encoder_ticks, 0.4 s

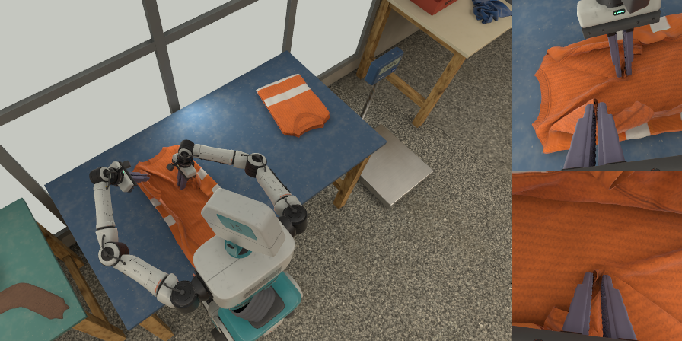R joints 78 11 -72 59 -97 86 -45, 571 -16 19, -2 26 -96, 100 2 -1, 13. L joints 85 27 -67 55 -76 84 -64, 628 114 146, 8 -59 -81, -100 -2 -8, 4. Torso joints 277. Base. Camera -298 249 1684, 38 -31 -87, -60 -80 3
2931,2175,1223,2723,947,3030,1532,13,3018,2361,1287,2670,1187,3005,1322,4,277,0,0,2048

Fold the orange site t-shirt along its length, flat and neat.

2936,2161,1220,2695,946,3031,1520,0,3019,2360,1287,2669,1187,3005,1321,6,277,0,0,2048
